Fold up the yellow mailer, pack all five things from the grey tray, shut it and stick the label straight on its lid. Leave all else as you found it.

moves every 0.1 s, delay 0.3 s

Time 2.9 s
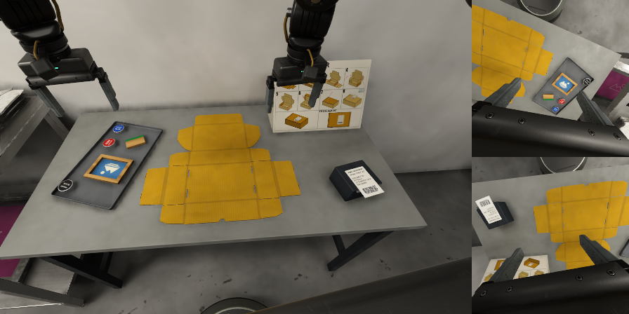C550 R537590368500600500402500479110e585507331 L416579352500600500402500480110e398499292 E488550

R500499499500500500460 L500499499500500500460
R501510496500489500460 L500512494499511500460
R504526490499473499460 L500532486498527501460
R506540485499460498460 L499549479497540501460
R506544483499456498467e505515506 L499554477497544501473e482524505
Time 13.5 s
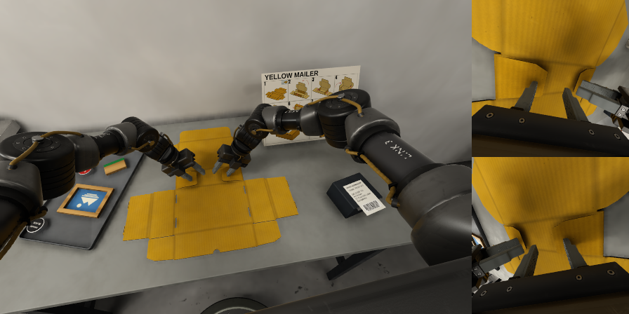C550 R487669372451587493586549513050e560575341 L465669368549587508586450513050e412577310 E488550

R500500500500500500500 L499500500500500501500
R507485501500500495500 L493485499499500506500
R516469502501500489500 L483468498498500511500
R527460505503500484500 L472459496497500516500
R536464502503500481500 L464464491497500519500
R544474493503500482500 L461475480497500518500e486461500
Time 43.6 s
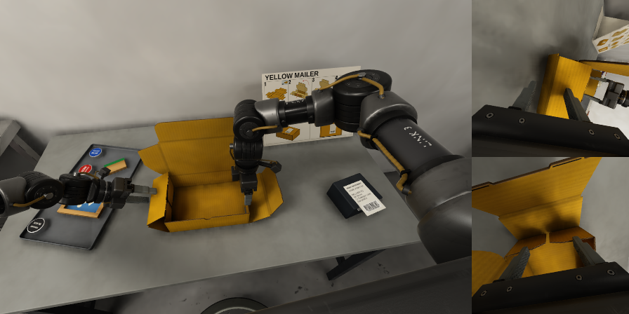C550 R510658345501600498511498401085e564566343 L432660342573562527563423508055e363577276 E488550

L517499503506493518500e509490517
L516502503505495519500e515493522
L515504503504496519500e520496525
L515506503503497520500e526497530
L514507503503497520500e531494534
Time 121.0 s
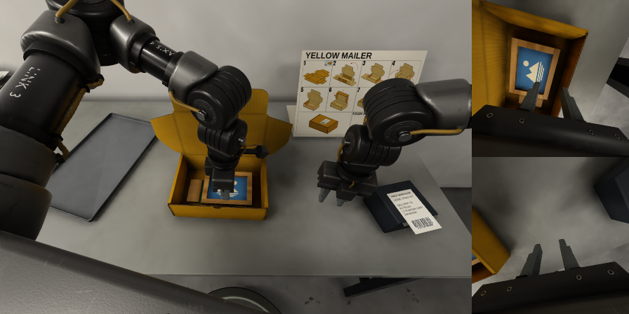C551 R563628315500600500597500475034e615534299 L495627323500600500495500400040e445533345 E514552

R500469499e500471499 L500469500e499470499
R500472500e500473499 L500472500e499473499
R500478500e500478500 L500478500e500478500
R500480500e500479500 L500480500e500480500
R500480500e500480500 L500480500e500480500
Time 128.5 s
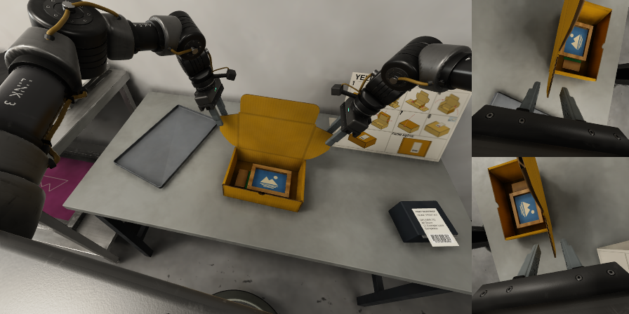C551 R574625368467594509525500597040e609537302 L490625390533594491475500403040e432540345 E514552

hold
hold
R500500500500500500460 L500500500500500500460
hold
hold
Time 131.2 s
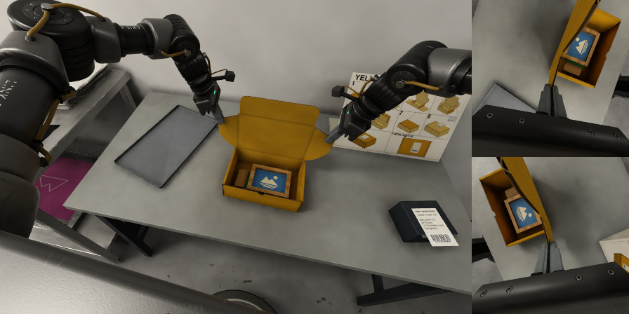C551 R574625366470594516543498590002e614538300 L490625387534594499494502400002e426541345 E514552

R491502492501520501500 L504502490501480498500
R491502492501520501500 L504503490501480498500
R491502492501520501500 L504503490501479498500
R491502493502519502500 L505503490501479498500
R490502494502519502500 L506503491501480498500
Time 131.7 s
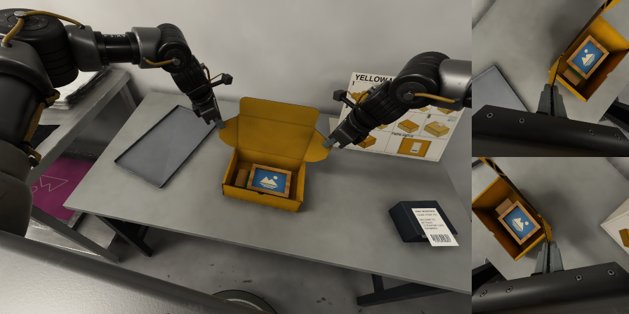C551 R571625362478593528571496570002e621539296 L490625382534593513527504404002e416543344 E514552

R490503495502520502500e492501506 L507503492501480498500
R489503495502520501507 L507503492501480498500
R489503496502519501500 L507503492501480498500
R489503496502519501500 L507503492501480497500
R489503496502519502500 L507503492501480497500
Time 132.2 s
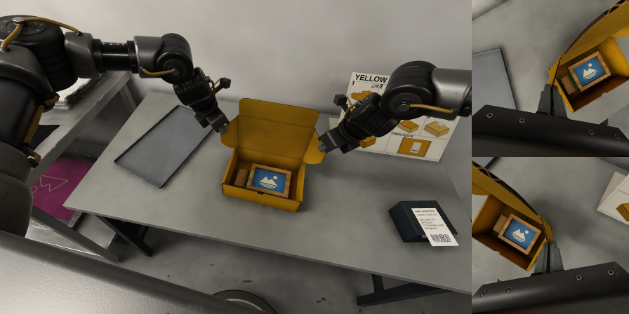C551 R567625359487592538590495542002e621541296 L492626378530592526558505419002e414545343 E514552

R489503495502519502500 L507503491501480497500
R489504496502519502500 L507504492501480497500
R489504496502519502500 L507504493501480497500
R489505497502519503500 L508504494501480497500e525500504
R489505498502520503500 L508504494502480497500e529496504
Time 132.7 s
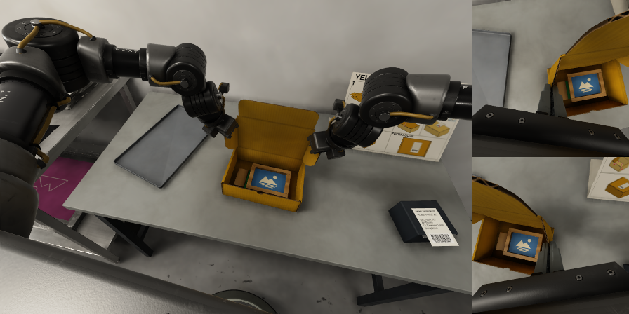C551 R563626356499590545599496510002e615541300 L495626373523590538582503443002e420546344 E514552

R489505498502520503500 L508504494502480497500e531493503
R489506497502519503500e471497512 L507505493502480496500e531490502
R489507496503517503500e470492511 L506506492502482496500e531488501
R489509493504515502500e469490510 L504508490503484496500e530489500
R490515487506509502500e475496508 L501514486504490495500e526491499
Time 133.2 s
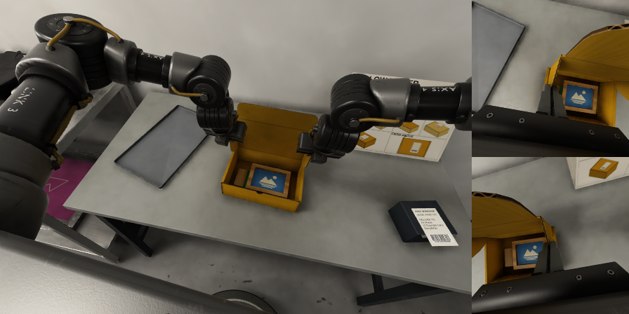C551 R558627355511587548597500477002e605542306 L498627370513587547596500473002e432546346 E514552

R491521482508504501500 L497520481506495495500e519499499
R493526479508499501500 L494525479507500496500e514512500
R494530479507497501500 L494528480507502496500
R496533481507496500507 L494531482507504497500
R497534484507496499500 L495531485507504498507
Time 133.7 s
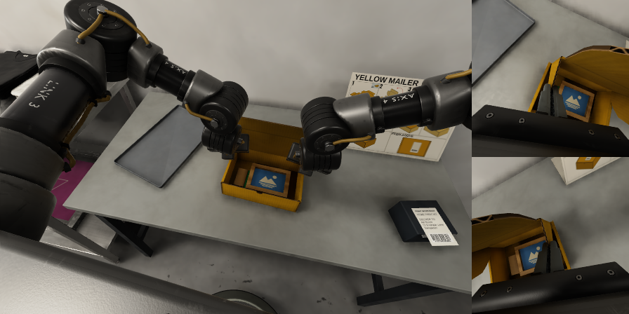C551 R554632350518582555592506460003e592540311 L499633363511582556599493490003e445541347 E514552

R498535487507495498500 L495533488507504499500
R499533489507495498500 L496531490507504500500
R500524493504496498500 L497521494505503501500e502528498
L499509498
hold
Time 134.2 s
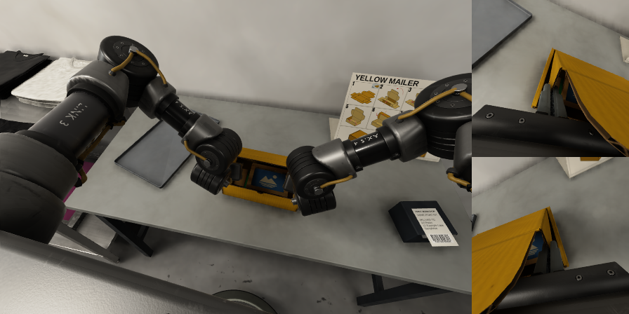C551 R552647341516574566594509468003e586554312 L497648355519574565598490483003e449556346 E514552

hold
hold
hold
R500501499500500500515 L500500499500500500516
hold
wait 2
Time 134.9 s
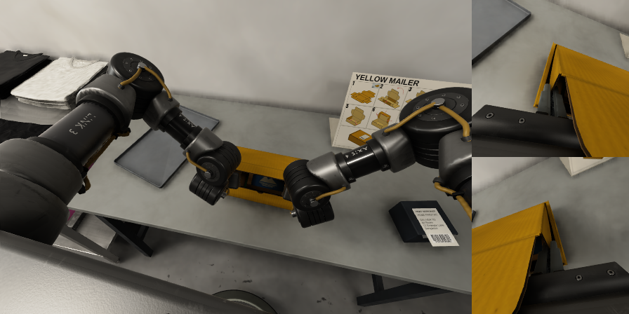C551 R552651340515572568595509470003e584560312 L496651354519572567598492481002e449563345 E514552

hold
L500500500
R498497495e491495503 L499497495e508496500
R496491486e476487506 L497491486e527490498
R501487479e468479507 L490487482e535482497
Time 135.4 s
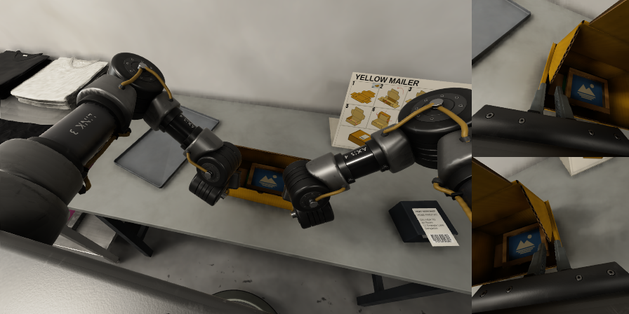C551 R552651340515572568595509470018e584560312 L496651354519572567598491481018e450563345 E514552

R514488477e472475505 L478487487e524480498
R527491481e486474502 L467490496499499500500e486486504
R535495486e507481499 L461495503498499499500e443494508
R538497491499501500500e531489496 L460498507496499498500e403499505
R531498497498500500500e551493492 L469499506494500495500e381501494
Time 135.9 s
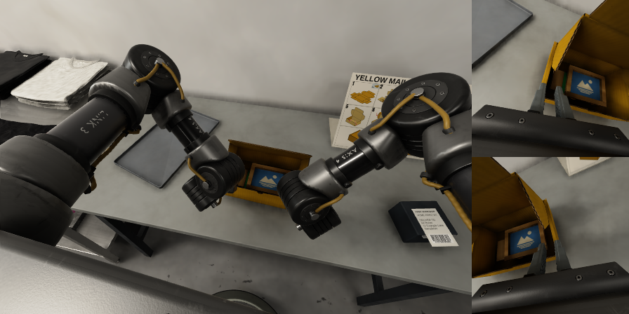C551 R553647333515572568595509470018e574553314 L492648349520572567598491480018e459558344 E514552

R521498502497500500500e557497488 L481496504491500493500e385505483
R515495507e555500485 L491490505490500491500e404505476
R514496508497499500500e556502482 L495489504488501489500e422502472
R513495518496499500500e559504476 L500488504481500483500e431496471
R512493529494499500500e558504473 L505483504472499475500e436491468
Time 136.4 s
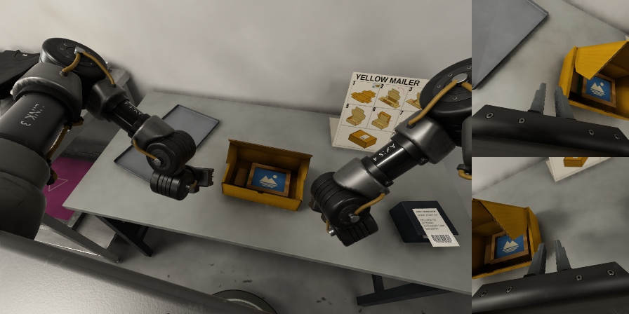C551 R568645329515573567595508470018e589547311 L476646350522576561597485483018e419556343 E514552

R510491537493498501500e545499476 L508478505465499470500e445488467
R508491537493498501500e525492485 L509476504464500469500
R508490538493498501500 L508473505464500469500
R508490538493498501500 L508472506464499469500
R509490538492498501500 L507472507463499469500
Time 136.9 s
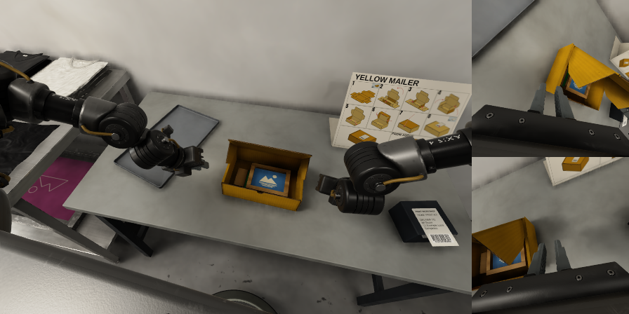C551 R574643340514578561595505470018e613548301 L476640352546583533588452497018e386554330 E514552

R510490538492498500500 L507471507463499469500
R510490537492498500500 L506470507463499469500
R509491536493498500500 L505470508464499470500
R508490537493498501500 L505469509464499470500
R509490535494499500500 L504470510466499471500
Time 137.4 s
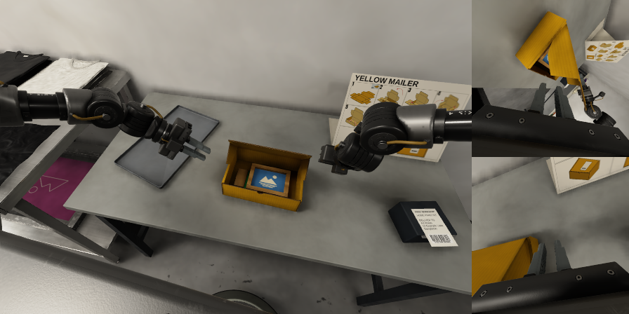C551 R579639358512585551596503473018e616544300 L480627355583555490555425537018e379558324 E514552

R506493524496499500500 L502480507476499479500
R503497510498500500500
L501497500497500497500
R500499499
hold
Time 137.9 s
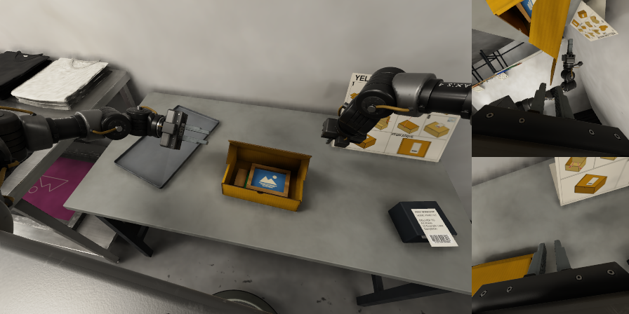C551 R583634374511590541597500475018e609542303 L481614359597503475522440577018e381577321 E514552

R491500503500500500540 L501501500500500500532
R473500509499500500540 L501501500
R455500513497500500540e458501517 L502501499
R447499516497500500540e448501519 L502500499501500499500
R446499516497500500540 L502500499
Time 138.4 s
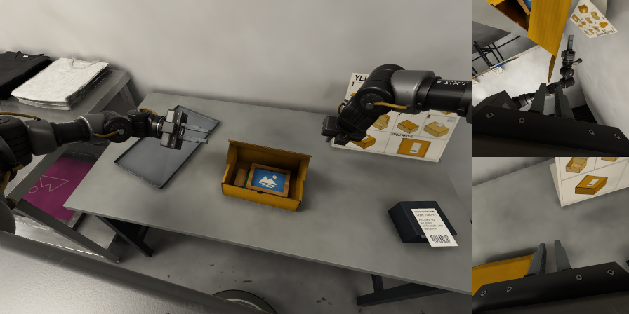C551 R582634375510591541597500475020e608542304 L482613359597500475520441578022e382579321 E514552

R447498516497500501537 L503500499
R448500515497500501500 L504501498
R449499515498500501500 L505501498501500500500
R454502513498500501500 L509500497
R467505510 L517500495
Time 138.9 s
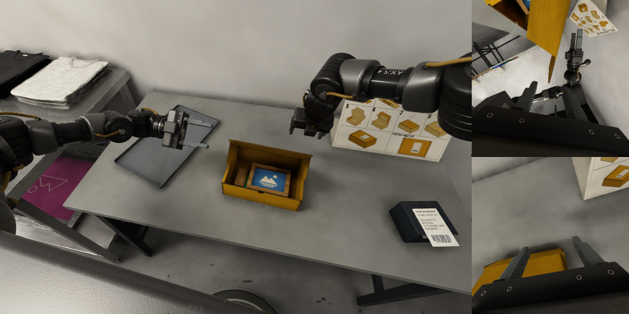C551 R559633382510593536597500475092e585544312 L483613359597500475520440578050e383579321 E514552

R480509507499500500500 L529500492
R493512504 L539500489e516504510
R500511502 L537500491
R502508501 L523499494
hold
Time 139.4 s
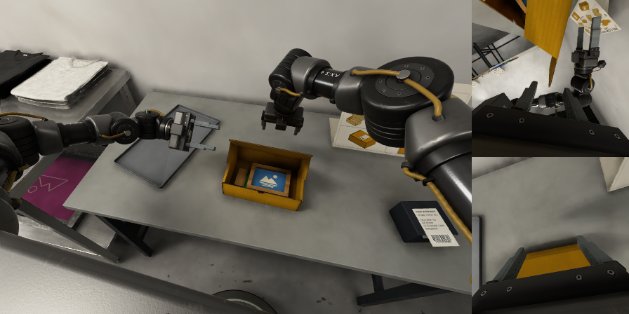C551 R540635388509594533597500475100e562550314 L490613357597499475520440577050e386580323 E514552

hold
hold
hold
hold
R502500500
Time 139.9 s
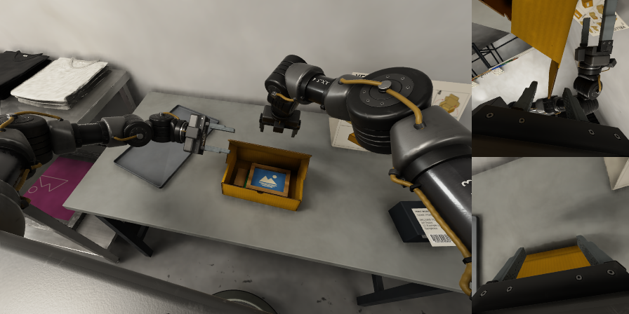C551 R539638389509594533597500475100e559553314 L499613354597500475520440577050e389581325 E514552

hold
R501500500 L500500500
hold
hold
L501500499500499500460
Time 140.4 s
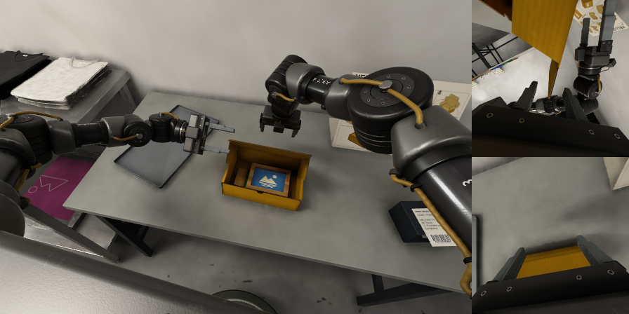C551 R539638389509594533597500475100e559553314 L499613354597500475520440577050e389581325 E514552

L500500499500500500460
L500500500500500500460
L500500500
L500500500500500500465
hold
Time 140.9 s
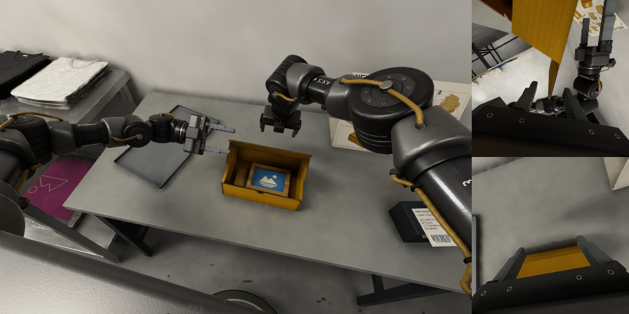C551 R539638389509594533597500475100e559553314 L499613354597500475520440577050e389582325 E514552

hold
hold
R500504500 L500502497504500499500
R500514500 L498506492510500498500
R500523499 L497510488516500496500
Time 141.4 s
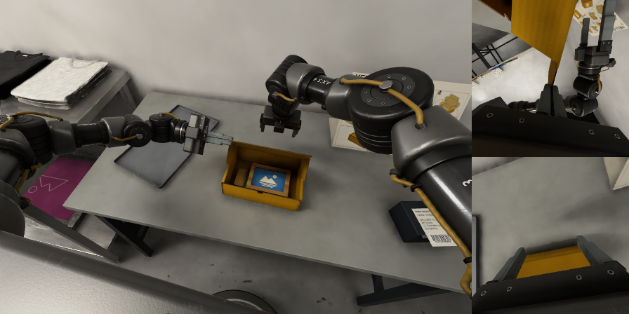C551 R539638389509594533597500475100e559553314 L499613355597500475520440577002e389582325 E514552

R500526499 L497512487519500495500
R500524500 L497513488520500495500
R500521499 L498513490520500495500
R499519498 L498513491520500495500
R499518498 L499513492521500495500
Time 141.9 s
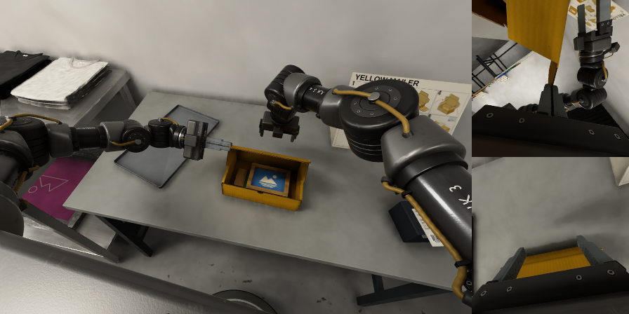C551 R539646389509594533597500475100e557558313 L498616351597500475516426565002e388582324 E514552

R499518498 L499513492521500495500
R500517498 L499512493521499495500
R500515496 L499512493522499495500
R499510496 L499512495524499494500
R499506495 L499513497526500493500e506501504
